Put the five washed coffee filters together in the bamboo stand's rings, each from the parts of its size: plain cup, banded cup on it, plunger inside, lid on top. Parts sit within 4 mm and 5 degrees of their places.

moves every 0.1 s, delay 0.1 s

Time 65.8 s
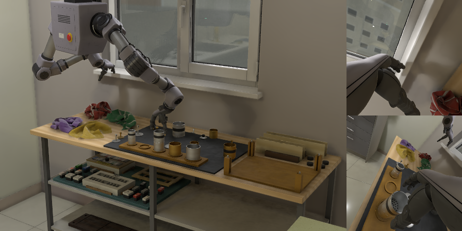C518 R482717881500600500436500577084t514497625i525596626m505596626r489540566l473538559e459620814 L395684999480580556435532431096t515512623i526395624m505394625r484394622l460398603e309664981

R515487542500503500500
R517498549500504500500
R518505552500504500500
R519507551500503500500
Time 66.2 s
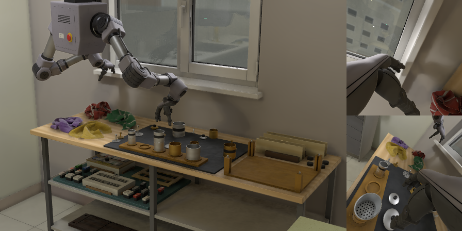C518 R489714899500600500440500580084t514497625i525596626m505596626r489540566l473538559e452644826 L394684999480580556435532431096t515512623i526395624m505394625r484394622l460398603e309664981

R519507550500503500500
R518506550500503500500
R518506550500503499500
R518506550500503499500
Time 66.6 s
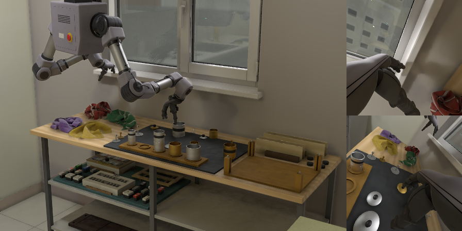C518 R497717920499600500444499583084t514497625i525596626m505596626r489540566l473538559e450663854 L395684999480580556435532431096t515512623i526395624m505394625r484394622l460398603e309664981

R518507551500504499500
R518507549500504499500
R517509546500503499500
R514511539500503500500
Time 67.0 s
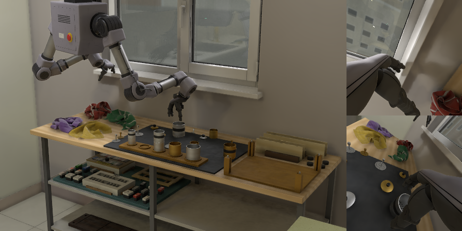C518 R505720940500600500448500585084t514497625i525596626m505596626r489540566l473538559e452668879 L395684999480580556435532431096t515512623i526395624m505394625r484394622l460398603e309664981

R510512528
R505510514
R502505504
hold
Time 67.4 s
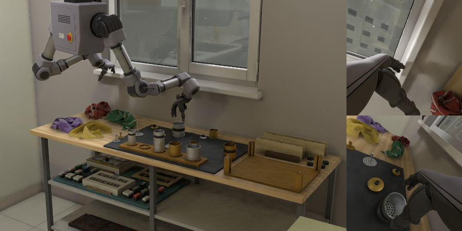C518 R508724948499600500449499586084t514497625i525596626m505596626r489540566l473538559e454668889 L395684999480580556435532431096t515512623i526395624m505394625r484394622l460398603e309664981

hold
R500508500500501499500
R500516500
R500522500
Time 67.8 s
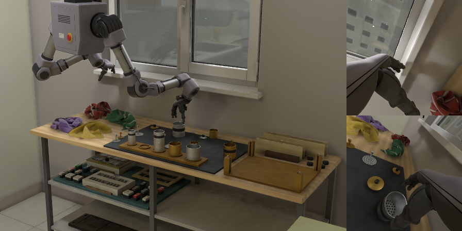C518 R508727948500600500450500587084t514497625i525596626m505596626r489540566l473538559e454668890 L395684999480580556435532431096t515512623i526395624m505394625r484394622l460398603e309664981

R501523500
R500521500
R500516500
R500509500
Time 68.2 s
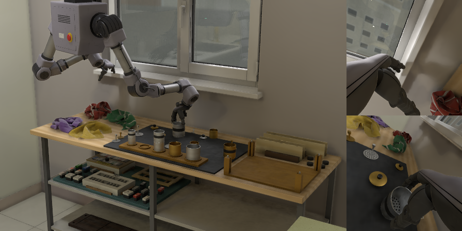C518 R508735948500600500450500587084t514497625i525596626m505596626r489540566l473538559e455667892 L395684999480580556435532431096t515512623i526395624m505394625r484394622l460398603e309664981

hold
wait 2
Rt501502500i500497500m500497500
Rt501506500i499494500m500494500
Rt500509500i499491500m500491500
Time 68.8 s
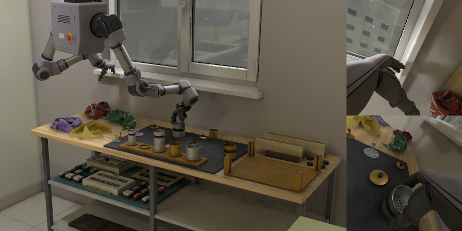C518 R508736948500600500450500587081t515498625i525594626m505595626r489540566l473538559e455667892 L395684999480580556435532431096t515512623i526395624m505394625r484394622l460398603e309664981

Rt500510500i499490500m500490500
Rt500501500i500499500m500499500
Rt500508500i500497500m500497499r500500499l500500499
Rt501518499i500493500m500493498r500500497l500500497
Rt501523498i499489500m500489498
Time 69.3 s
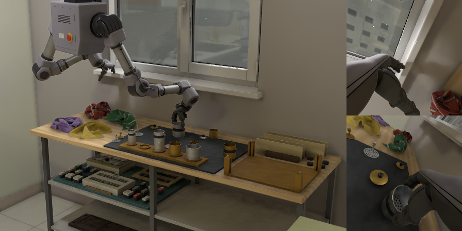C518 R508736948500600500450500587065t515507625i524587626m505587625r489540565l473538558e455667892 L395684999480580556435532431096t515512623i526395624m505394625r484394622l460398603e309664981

R501496496r500500497l500500498
R502488490t501523497i499486499m500486498r500500497l500500498
R504483476499499500500l500500498
R507481461499498500500r500500497l500500498
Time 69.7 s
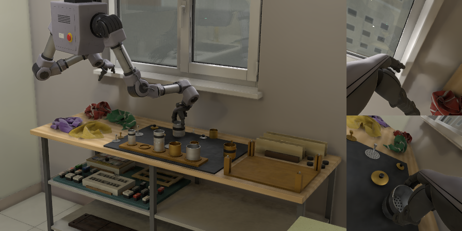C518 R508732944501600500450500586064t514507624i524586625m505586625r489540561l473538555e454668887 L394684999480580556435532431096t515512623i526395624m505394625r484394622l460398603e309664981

R509482449500497500500i499488499l500501498
R510484445500497500500m500488498r500501497l500501498
R511485443500497500500
R510485445500497500500t502524498r500501498l500501498
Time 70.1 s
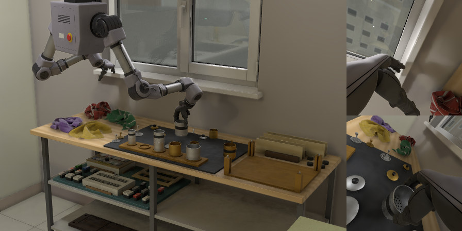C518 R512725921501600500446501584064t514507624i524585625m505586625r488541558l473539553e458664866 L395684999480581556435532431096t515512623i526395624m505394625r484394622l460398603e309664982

R510484445500497501500
R510485445500497501500
R510485444r500501499l500501499
R510485443500498500500
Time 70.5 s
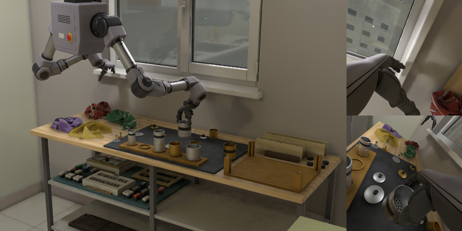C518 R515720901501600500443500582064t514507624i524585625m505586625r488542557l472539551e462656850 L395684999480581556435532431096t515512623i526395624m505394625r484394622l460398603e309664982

R510484444500497500500
R511484445500497500500
R511485444500497500500
R510485444499497500500
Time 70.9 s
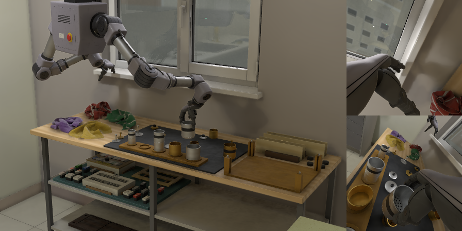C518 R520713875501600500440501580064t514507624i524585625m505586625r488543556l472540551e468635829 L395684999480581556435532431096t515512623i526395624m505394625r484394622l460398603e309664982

R509487445499497501500
R509491446500497501500
R508500455500497500500
R506510468
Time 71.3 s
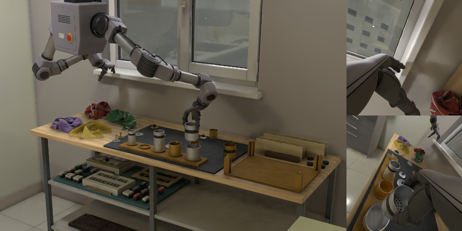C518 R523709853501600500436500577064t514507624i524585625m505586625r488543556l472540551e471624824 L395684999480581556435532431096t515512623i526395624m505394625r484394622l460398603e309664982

R502513485t503525498
R500508495
hold
hold
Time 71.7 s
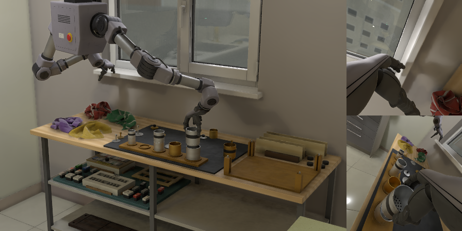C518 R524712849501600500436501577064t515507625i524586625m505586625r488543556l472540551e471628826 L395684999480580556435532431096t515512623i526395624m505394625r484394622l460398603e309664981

hold
hold
R500504501
R500507501
R500509501
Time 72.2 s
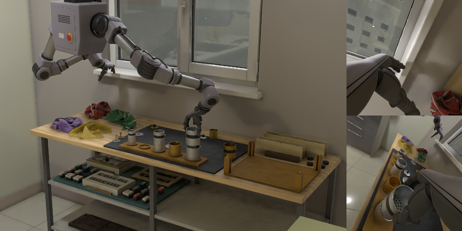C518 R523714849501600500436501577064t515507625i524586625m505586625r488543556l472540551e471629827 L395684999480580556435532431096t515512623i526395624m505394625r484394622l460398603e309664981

R501508499
R501508500
R500506500
R499504500
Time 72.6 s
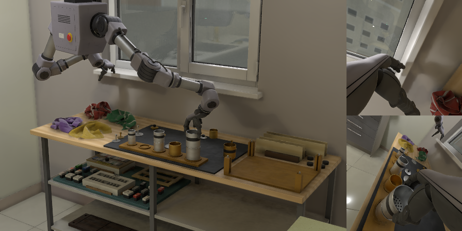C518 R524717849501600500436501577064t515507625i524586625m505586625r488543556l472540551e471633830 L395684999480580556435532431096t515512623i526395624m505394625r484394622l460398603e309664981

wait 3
Rt501512500i500494500m500494500
Rt500501500i500500501m500500501
Rt500499500i500501500m500501500
hold
R500501500i500501499m500501499
Rt501500500m500501500
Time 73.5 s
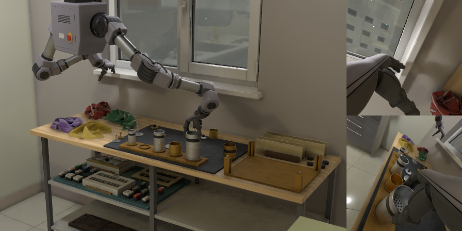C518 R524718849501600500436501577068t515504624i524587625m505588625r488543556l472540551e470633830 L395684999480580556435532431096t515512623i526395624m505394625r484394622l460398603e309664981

Rt500496500i500505500m500505500
Rt500492500i501507500m500507500r500498505l500499504
Rt500494500m500506500r500499505l501497505
Rt500498500i500503500r500499505l501498506
Rr500499505l500499505
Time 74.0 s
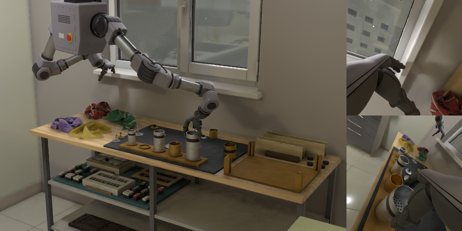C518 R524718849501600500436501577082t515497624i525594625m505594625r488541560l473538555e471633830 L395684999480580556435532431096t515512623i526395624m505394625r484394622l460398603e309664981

Rr500499505
R500496500l500500502
R500490500
R500483499
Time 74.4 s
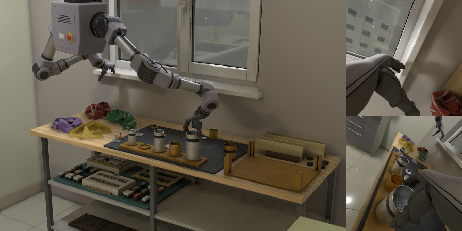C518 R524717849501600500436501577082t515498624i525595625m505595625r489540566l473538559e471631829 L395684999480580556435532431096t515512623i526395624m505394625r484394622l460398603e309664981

R501477499500500501500
R501476500
R500480500501500501500
R499488500
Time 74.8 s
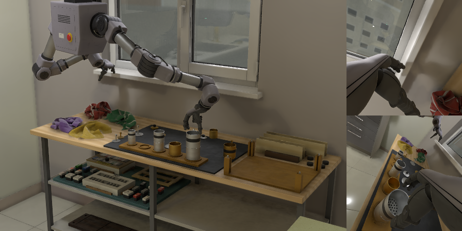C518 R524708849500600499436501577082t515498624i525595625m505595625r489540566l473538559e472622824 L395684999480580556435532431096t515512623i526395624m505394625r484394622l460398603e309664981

hold
R500499501
hold
hold
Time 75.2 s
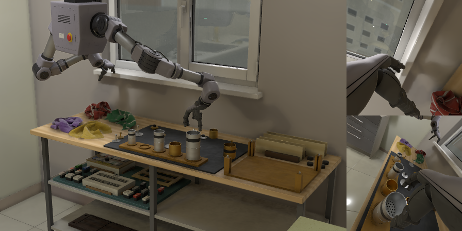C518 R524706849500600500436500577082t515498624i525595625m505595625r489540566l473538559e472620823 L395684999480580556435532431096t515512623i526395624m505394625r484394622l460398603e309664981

B503497500
B510489500
B517482500
B518481500
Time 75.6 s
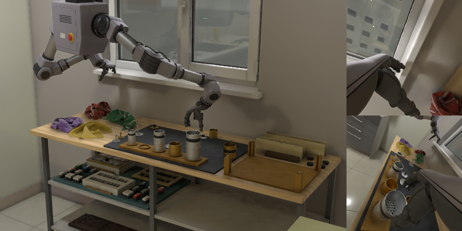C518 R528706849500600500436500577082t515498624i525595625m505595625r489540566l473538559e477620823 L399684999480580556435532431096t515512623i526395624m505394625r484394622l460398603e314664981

B511489500
hold
hold
hold
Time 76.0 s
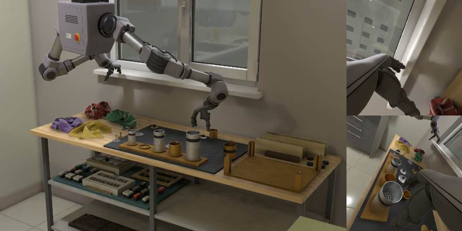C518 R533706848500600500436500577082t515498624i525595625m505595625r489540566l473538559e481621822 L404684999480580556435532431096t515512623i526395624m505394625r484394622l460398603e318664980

hold
hold
hold
R502496508500502500500t500503500i500495500m500497500
